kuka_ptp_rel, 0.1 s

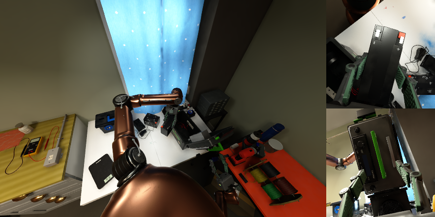R joints 11 9 -27 67 -27 73 -131, 498 4 226, 20 77 60, 97 -25 0, 80. L joints 43 81 -36 115 104 -103 61, 433 412 273, -30 -8 -95, -28 96 1, 64. Torso joints 450. Camera 63 62 1010, 44 51 -74, 75 -66 0

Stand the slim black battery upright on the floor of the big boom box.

L: PTP_REL {A1 0.55, A2 -0.70, A3 -0.13, A4 -1.39, A5 0.10, A6 0.63, A7 3.13}
L: GRIP(54.0)
